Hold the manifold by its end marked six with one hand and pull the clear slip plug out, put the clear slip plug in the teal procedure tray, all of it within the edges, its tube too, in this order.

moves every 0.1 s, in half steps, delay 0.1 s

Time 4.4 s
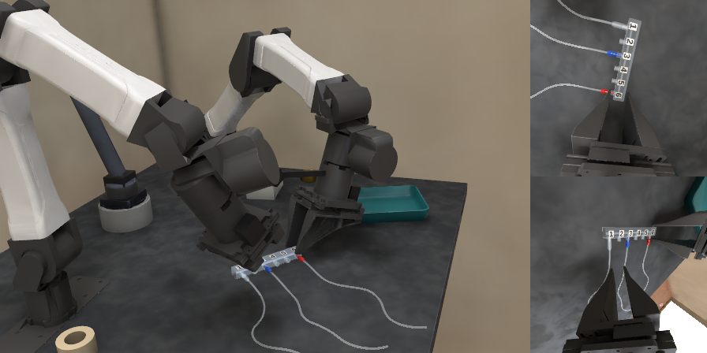C521 R488603423538586534567449555017 L504612444471594480444500583026

L498518507
hold
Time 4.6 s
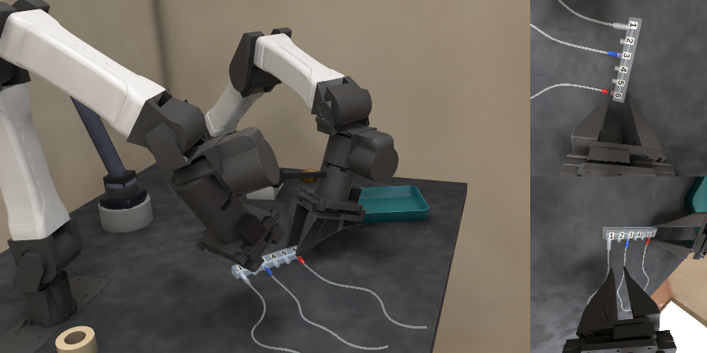C521 R488603423538586534567449555017 L504612444470593479444501583026

L500516506504502501474
L500516508
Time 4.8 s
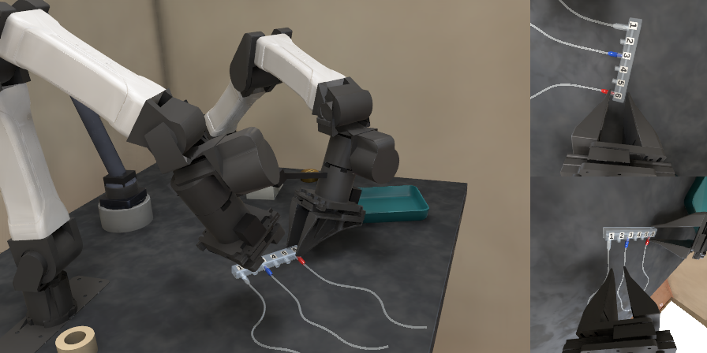C521 R488603423538586534567449555017 L503612444470593479444501583026

L502518508
hold
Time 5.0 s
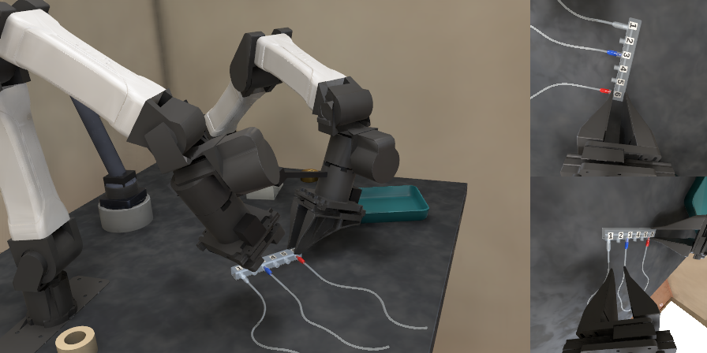C521 R488603423538586534567449555017 L503612444469593479444500583017

L502516508
L504506505504500499500
L504494505503500497500
L503480503501498497500
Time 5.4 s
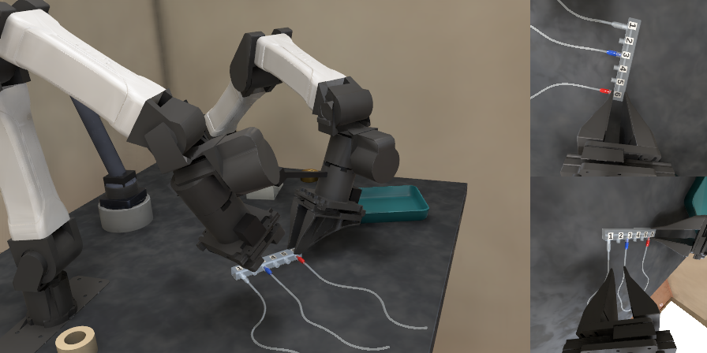C521 R488603423538586534567449555017 L503611444469593479444500583017

L504468501501494496500
L503466497498486494500
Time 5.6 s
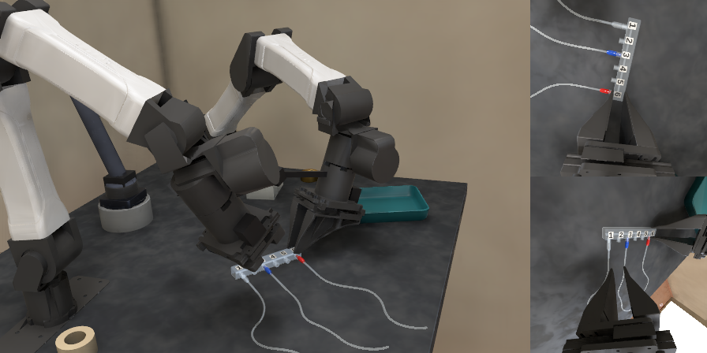C521 R488603423538586534567449555017 L503611445469593480444499583017

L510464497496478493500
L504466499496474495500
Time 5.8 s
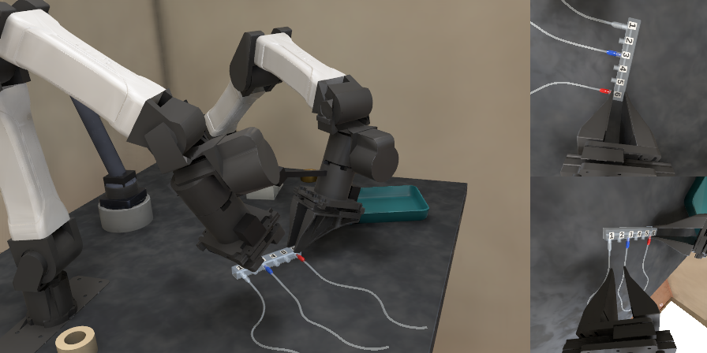C521 R488603423538586534567449555017 L503610445471593479440499580017

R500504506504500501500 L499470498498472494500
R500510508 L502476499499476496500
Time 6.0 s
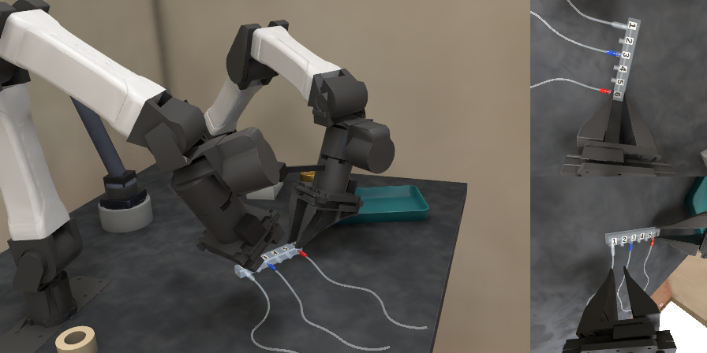C521 R488603423538586534567449555017 L504608445474594477433500575018

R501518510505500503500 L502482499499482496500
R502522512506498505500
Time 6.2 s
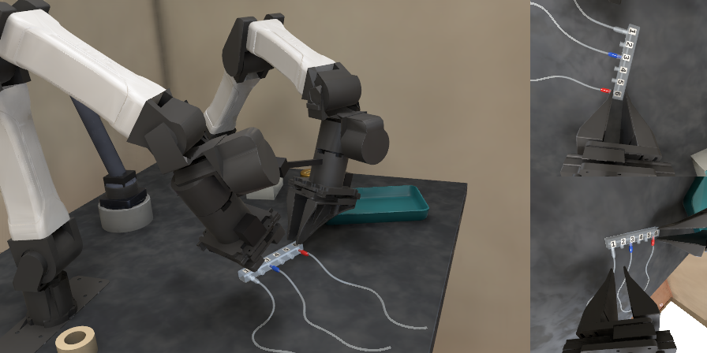C521 R488603423538586534566449554017 L504606445476594475428500569018

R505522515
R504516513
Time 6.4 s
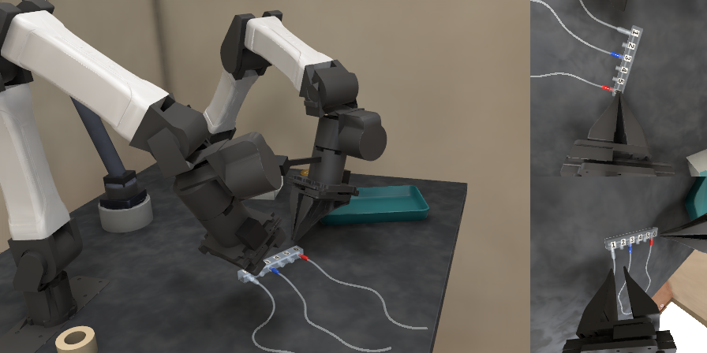C521 R489605424537586535567449554017 L504606445477594475426500567000

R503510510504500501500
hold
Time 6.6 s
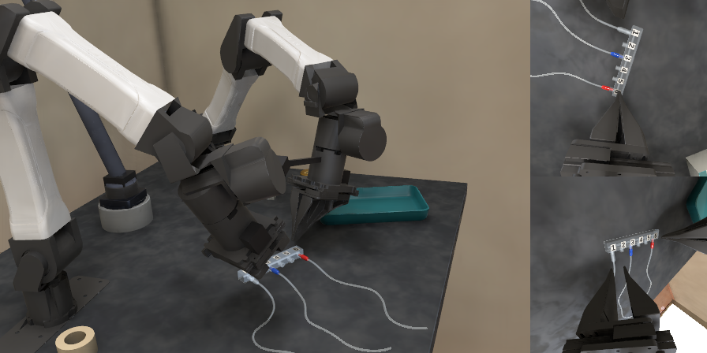C521 R489606425537586535567449554017 L504606445477594475426500568000

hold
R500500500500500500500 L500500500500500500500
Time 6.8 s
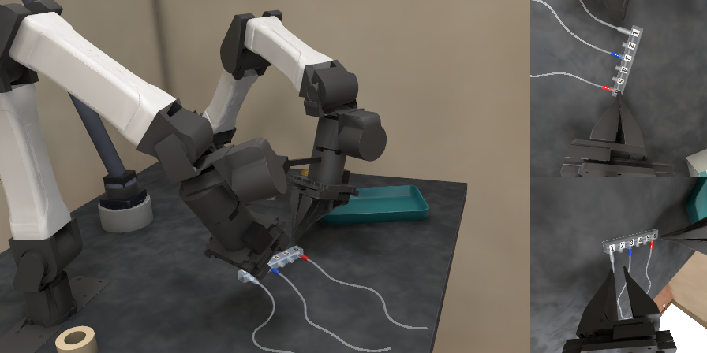C521 R489606425537586536567449554017 L504606445477594475426500567000

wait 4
L500500500500500500522
R499502503500502500500 L500504500501504502500
R497506505502504499500 L497506499501508504529
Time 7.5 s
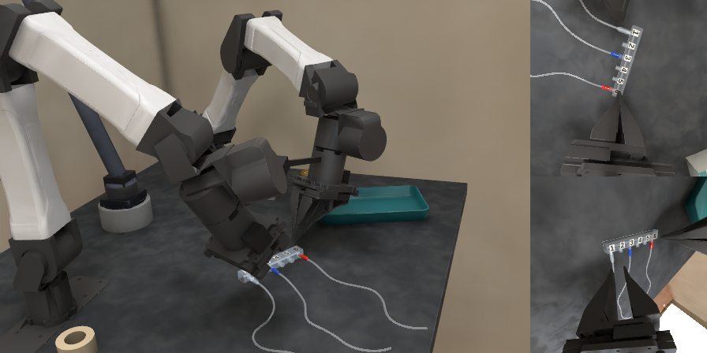C521 R489606425537586536567449554017 L504606445477594475426500567010

R496508508502508499500 L497508499499512504500
R495506510503510501500 L501512497499514504500
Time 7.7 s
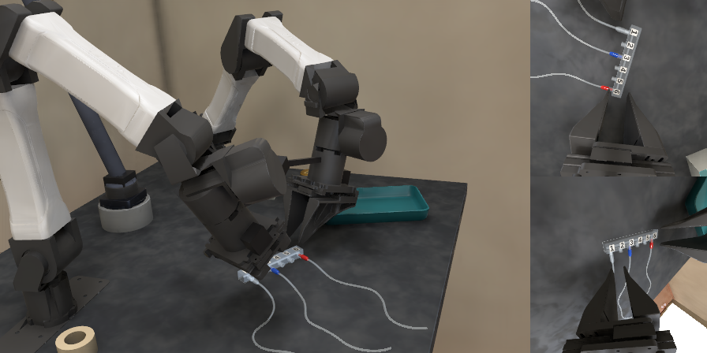C521 R489606425537586536568448553017 L504607445475594476428499569029

R495504510 L501516497499512504500
R498502507500506500500 L503518497499508504500
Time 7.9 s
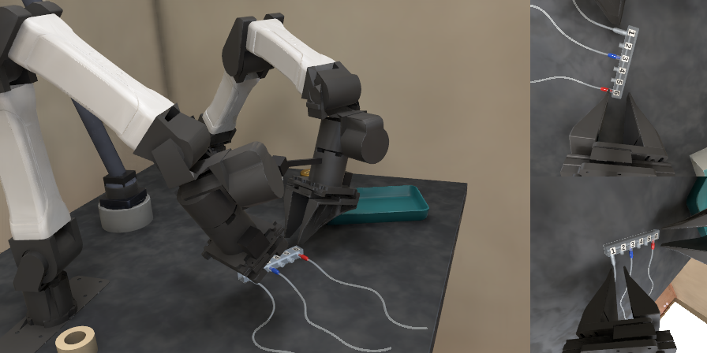C521 R489607426538586536570449550017 L504607445474594477431499573029

L500520500
L499522503501502504500
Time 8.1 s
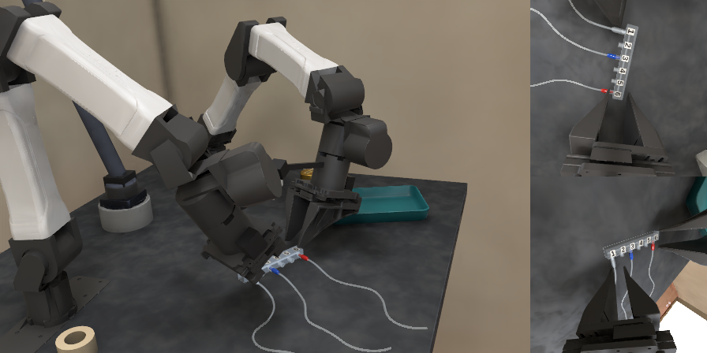C521 R489607427538586535571449549017 L504609445473593477433499574029

L499520503
hold
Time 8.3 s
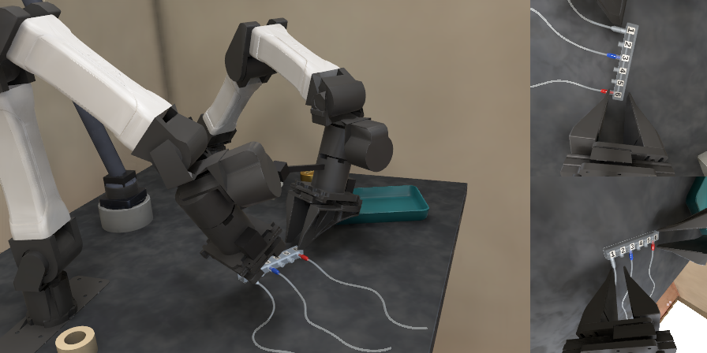C521 R489607427538586535571449549017 L504609444473593477433499574029

hold
hold
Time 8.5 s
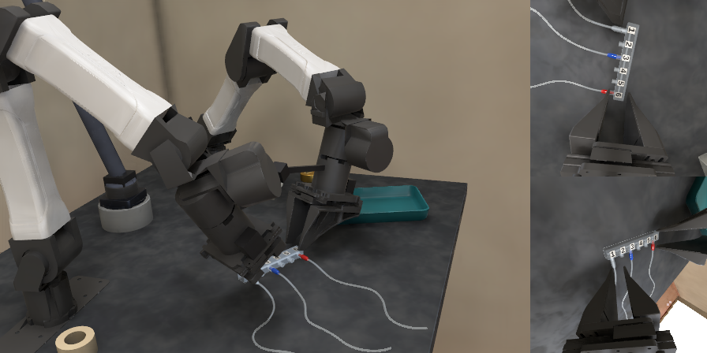C521 R489607427538586535571449549017 L504609444473593477433499574029

L498522507503500503500
L500528508505500503500
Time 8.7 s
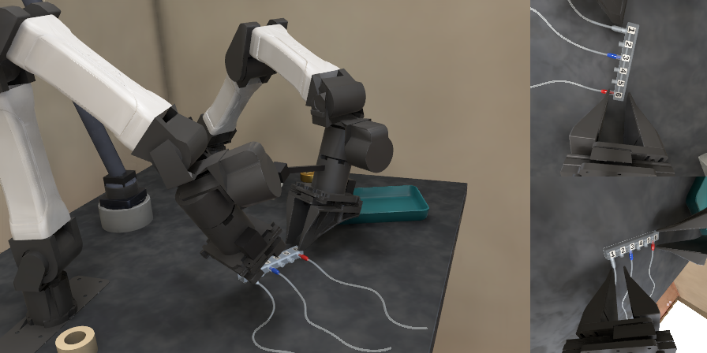C521 R489607427538586535571449549017 L504610445473593477433499574029

L500532508
L502534508
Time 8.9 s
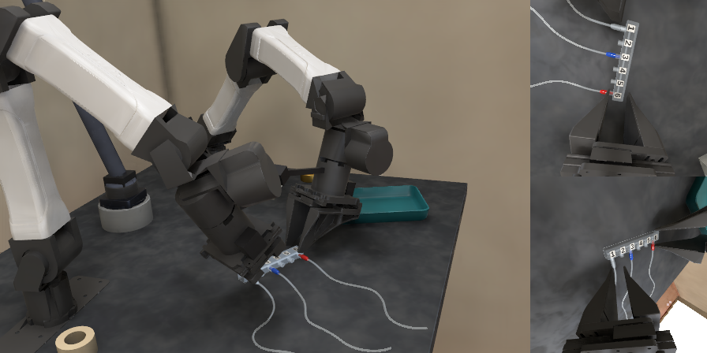C521 R489607427538586535571449549017 L504611445472593478433498574029

L502532508
L501532510
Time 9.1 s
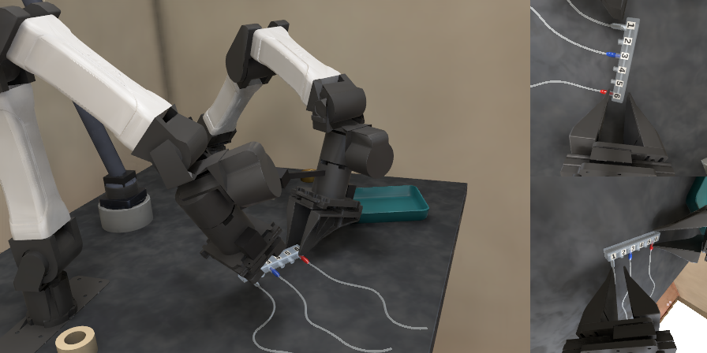C521 R489607427538586535571449549017 L504612445472593476433499574029

hold
hold
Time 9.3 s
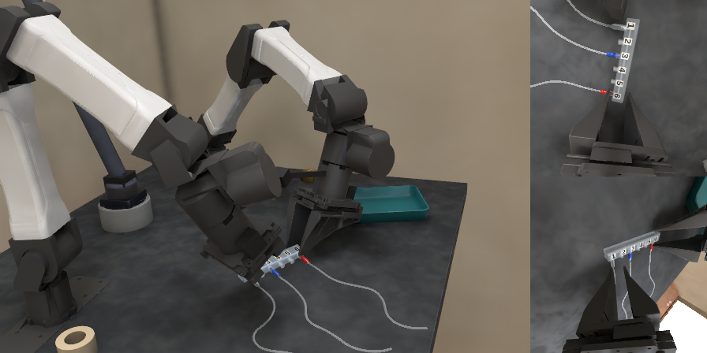C521 R489607427538586535571449549017 L504612445471593476433499574029

R500500500 L506510505503500495500
L509492501498500492500
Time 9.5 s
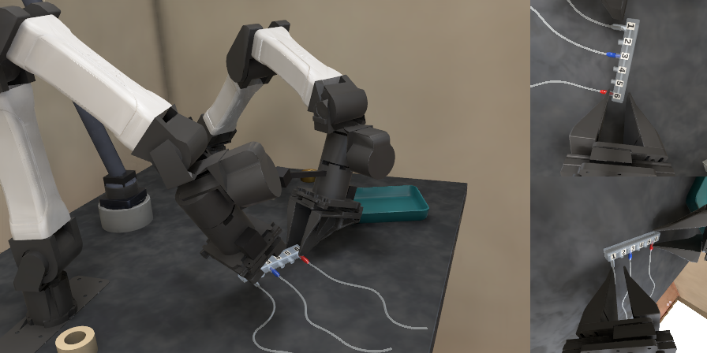C521 R489607427538586535571449549017 L504612444471593476433499574029

L511490503
hold
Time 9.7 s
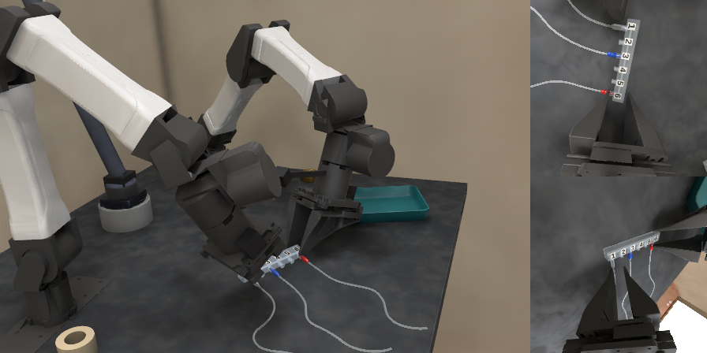C521 R489607427538586535571449549017 L504611445472593475433499574029

hold
L509492501498500494471
hold
L507492502
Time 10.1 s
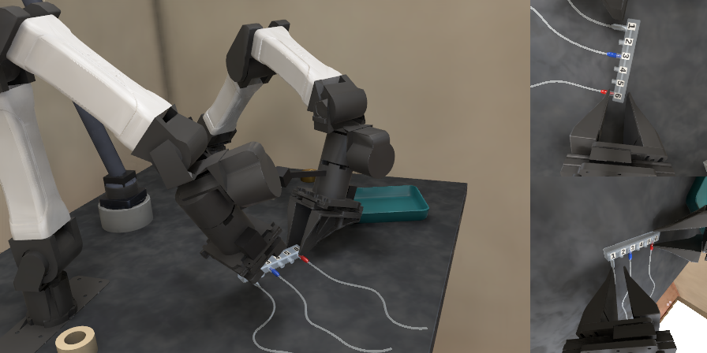C521 R489607427538586535571449549017 L504611444471592475433500574017

hold
L509494503
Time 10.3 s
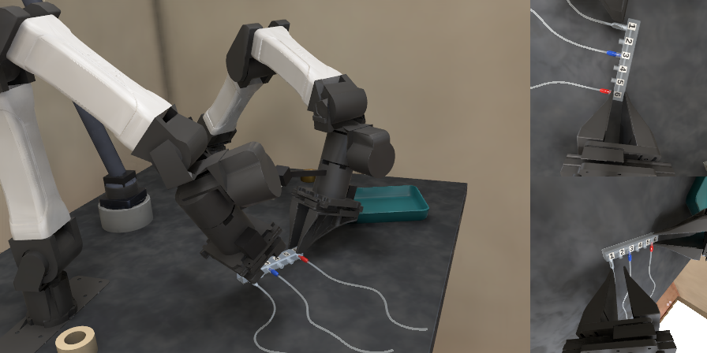C521 R489607427538586535571449549017 L504611444471592475433500574017

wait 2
L509484501
L509476501
L508464500
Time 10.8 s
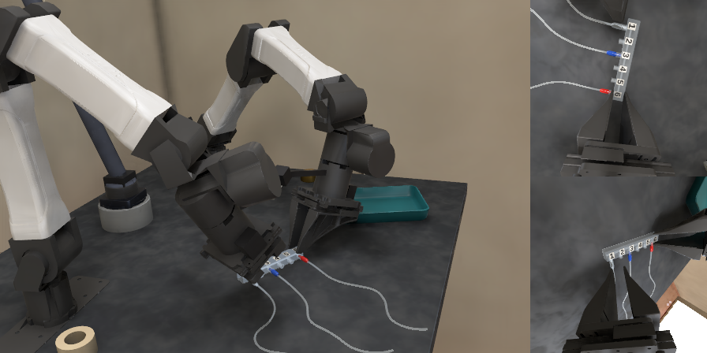C521 R489607427538586535571449549017 L504611445471593475433499574017

L510456497498500492500
L511454496
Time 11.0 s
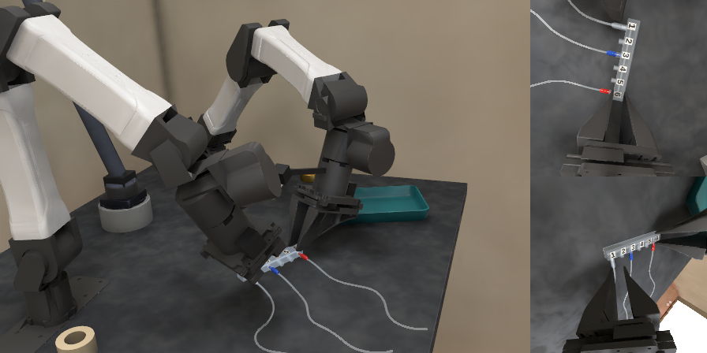C521 R489607427538586535571449549017 L504609445472593476433499574017

L510460497
L505466494
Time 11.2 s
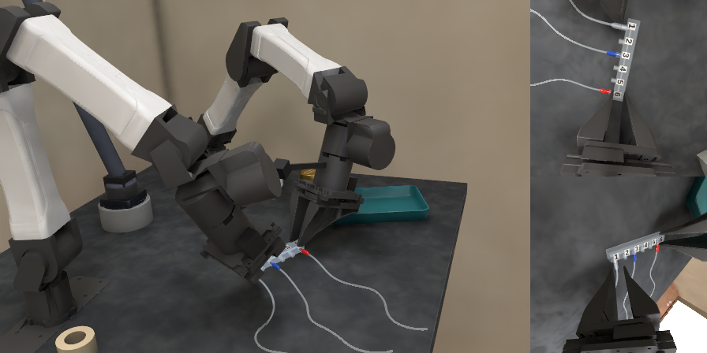C521 R488607427538586535571449549017 L505607445473593476433499574017

hold
hold
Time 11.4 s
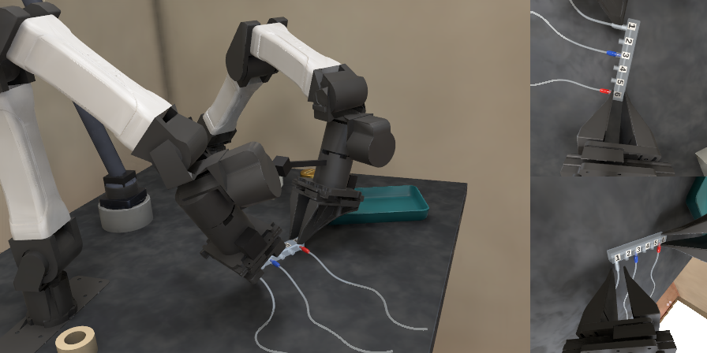C521 R488607427538586535571449549017 L505607445473593476433499574017

hold
R498510501500502500500 L505476496
R499518503501502502500
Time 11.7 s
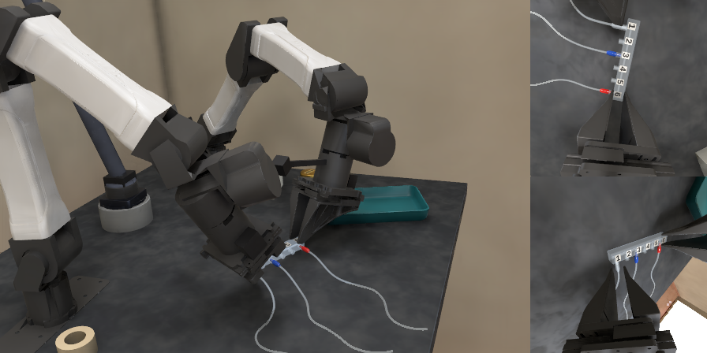C521 R489607427538586535571449549017 L505607445473593476433499574017

R501524504
R505526503499502503500
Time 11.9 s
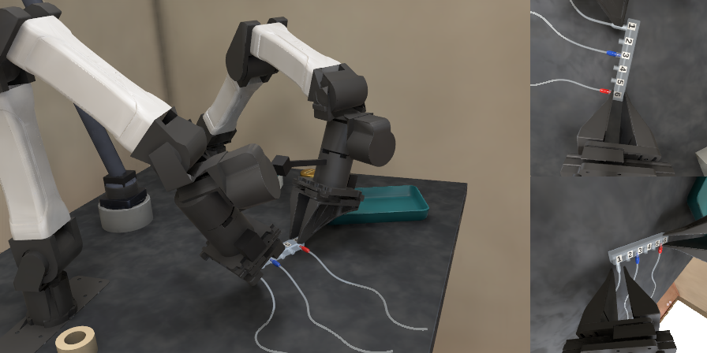C521 R488609427538586535571449548017 L505607445473593476433499574017

R503528503
R502528506
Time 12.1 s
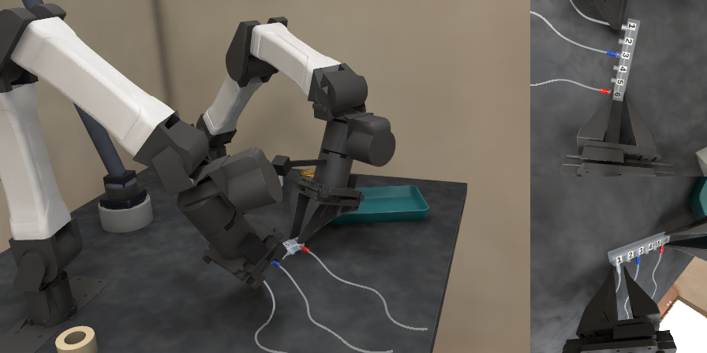C521 R489610427538586535571449548017 L505607445473593476433499574017

R500524506
R500518506
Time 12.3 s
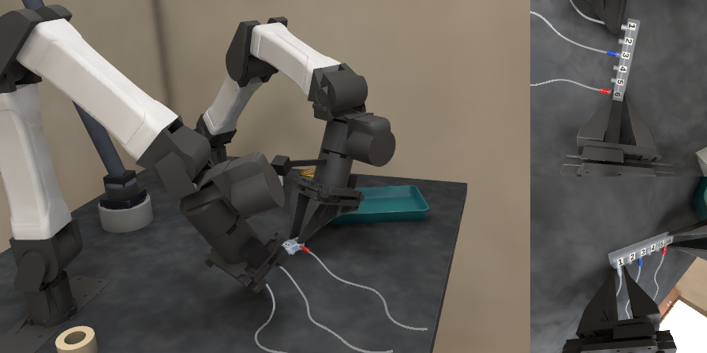C521 R490612427538586535571449548017 L505607445473593476433499574017

hold
hold
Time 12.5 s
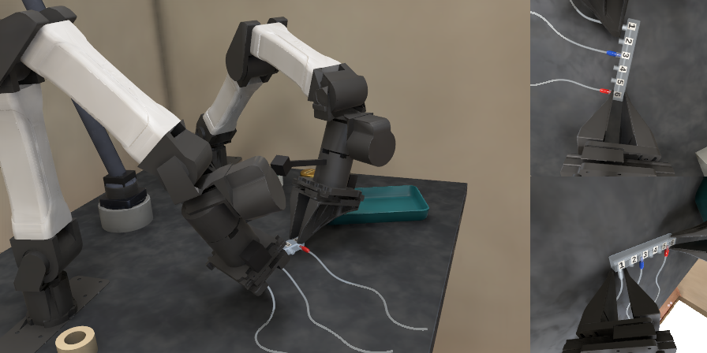C521 R490613428538586535571449548017 L505607445473593476433499574017

hold
R498510501499502503483
hold
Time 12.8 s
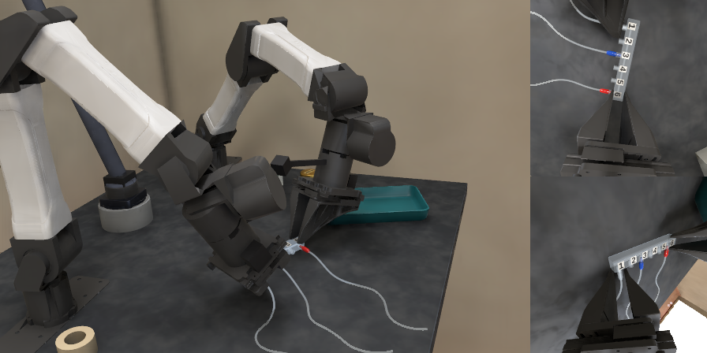C521 R490613428538586535571449548016 L505607445473593476433499574017

hold
hold
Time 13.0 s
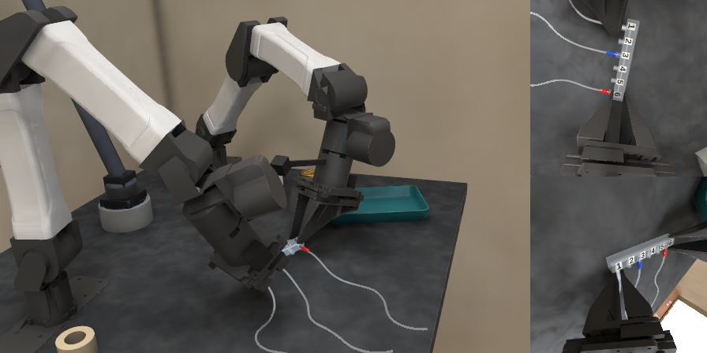C521 R490613428539585535571448548006 L505607445473593476433499574017

hold
hold
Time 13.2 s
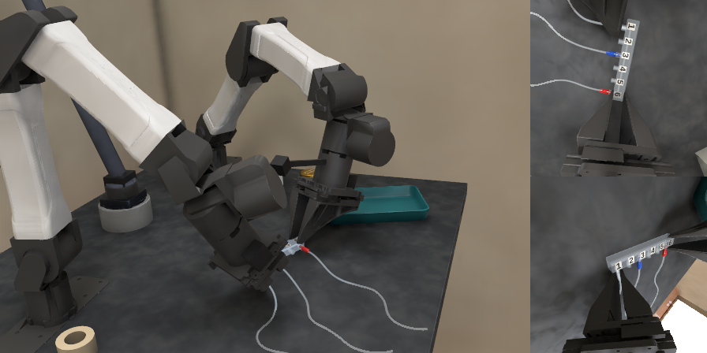C521 R491613428539585535571448548006 L505607445473593476433499574017

R514494491495504497500 L487484512503508501500
R533476486493506492500 L471490528509516508500
R549464476489508485500 L463486543512522511500
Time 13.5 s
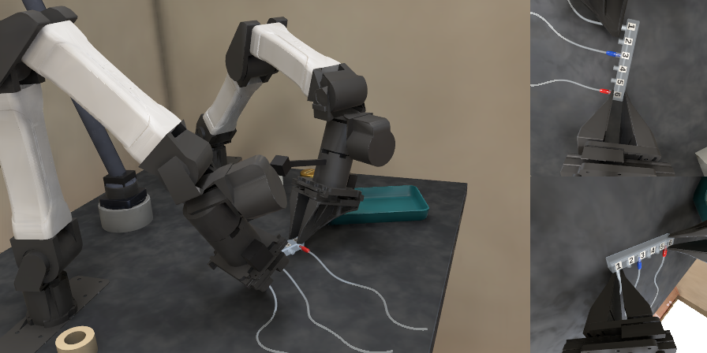C521 R491612428539585535571448547006 L504607445472593477434499575017

R565454467483510480500 L452484555515526514500
R577446457480514475500 L438482570520532519500
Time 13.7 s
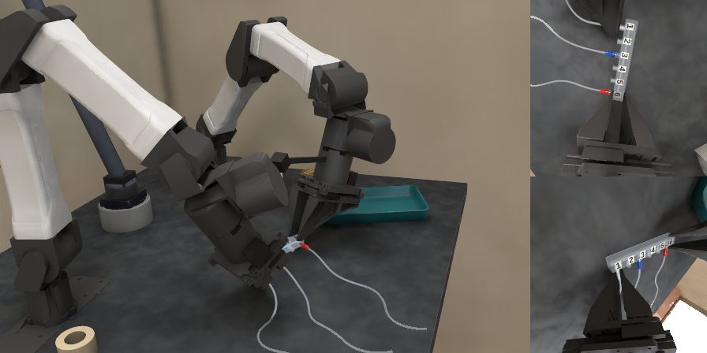C521 R491611428538586535572449546005 L504605446472593477436500577017

R588440447479516467500 L428480579525536521500
R592444444485516452500 L426486579526534523500
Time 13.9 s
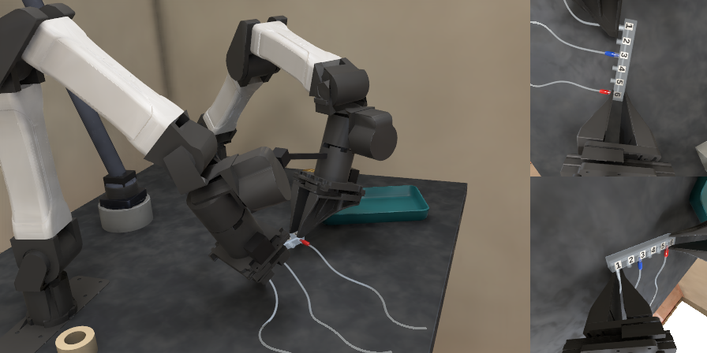C521 R492609428537587534574451546005 L504603446472593477438500578017

R586450446492516440500 L422494581
R583456445498516432500
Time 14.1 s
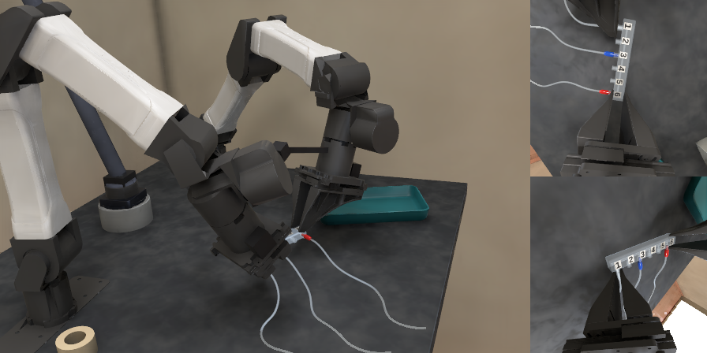C521 R493607428540584536572447545005 L505602446472593476438501579017

R581456444501516429500
R579458444501516429500
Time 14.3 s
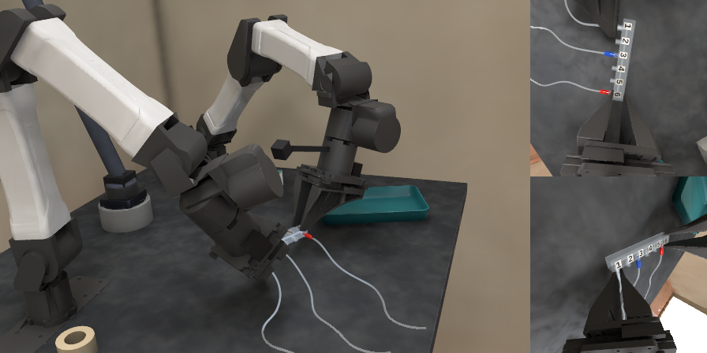C521 R493607428549577541566436540005 L505602446472593476438501579017

R577458445499518429500
R575458445499520429500
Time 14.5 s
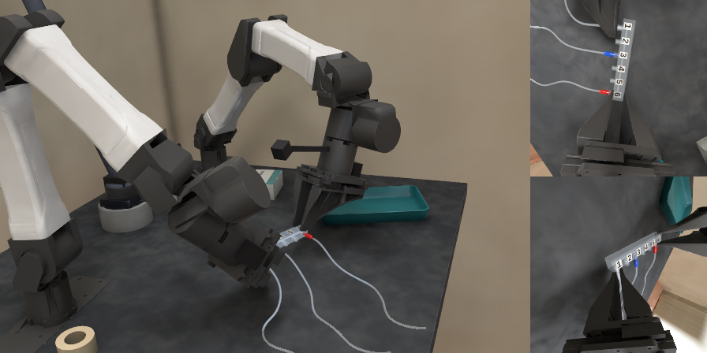C521 R494607429557567547559426534005 L505602446472593477438501579017

R573458444500520431500
R571460445502522432500
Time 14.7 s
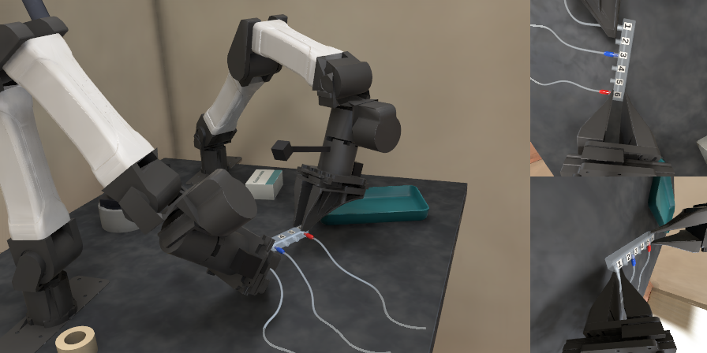C521 R494607429566556550550418528005 L506602447472593477438501579017

R569460445499522437500
R564460444485522459500
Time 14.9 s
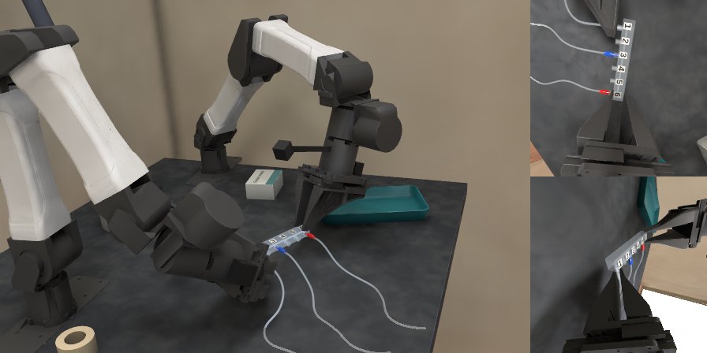C521 R495607429572544554540411520005 L506602447473593477438501578017

R562460443470520484500
R561462441460520500500
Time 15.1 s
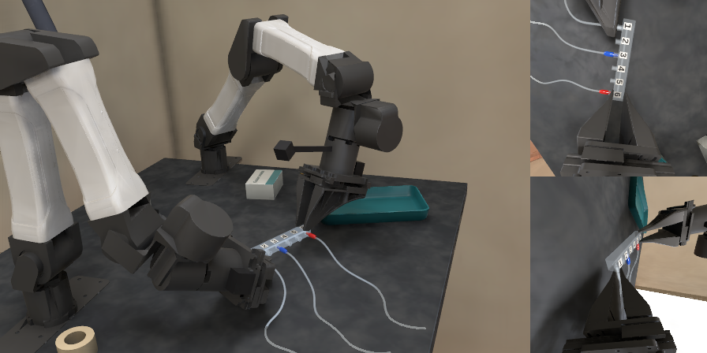C521 R495606429573541555537409519005 L506602447473593477438501578017

R565462440454520506500
R565464440452520507500
